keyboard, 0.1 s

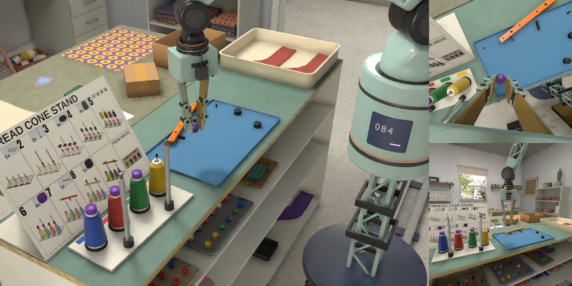R -54 773 1310, 1 100 2, 86 -2 51, 26. Base. Camera 931, 0 54 84, 100 -1 0

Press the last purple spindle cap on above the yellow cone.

> a13 r5 s20 q4 x9
